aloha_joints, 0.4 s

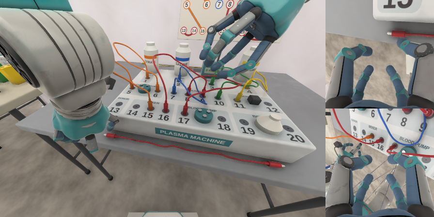R joints 109 61 -118 120 -48 22 0, 389 -104 974, 0 60 -80, -72 -55 -42, 39, tips 0 -26 123, 27 0 124, 0 26 123, -27 0 123. L joints 105 23 -124 123 -105 66 65, 321 181 827, 20 39 -90, 58 -79 -21, 58, tips 0 46 124, 26 0 123, 0 -26 123, -26 0 123. Torso joints 449. Base. Head 0 41. Camera 161 0 1050, 75 0 -66, 0 -100 0
[1.826, 0.397, -2.171, 2.142, -1.829, 1.148, 1.141, 0.46, 0.000, 0.046, 0.124, 0.026, 0.000, 0.123, 0.000, -0.026, 0.123, -0.026, 0.000, 0.123, 1.906, 1.071, -2.056, 2.103, -0.835, 0.391, -0.006, 0.31, 0.000, -0.026, 0.123, 0.027, 0.000, 0.124, 0.000, 0.026, 0.123, -0.027, 0.000, 0.123, 0.449, 0.000, 0.000, 0.000, 0.001, 0.716]

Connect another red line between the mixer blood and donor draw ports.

[1.821, 0.491, -2.183, 2.213, -1.982, 1.051, 1.197, 0.30, 0.000, 0.027, 0.122, 0.019, 0.000, 0.121, 0.000, -0.020, 0.121, -0.019, 0.000, 0.121, 1.910, 1.072, -2.055, 2.104, -0.834, 0.393, -0.004, 0.31, 0.000, -0.027, 0.123, 0.027, 0.000, 0.124, 0.000, 0.026, 0.123, -0.027, 0.000, 0.123, 0.448, 0.000, 0.000, 0.000, 0.001, 0.716]
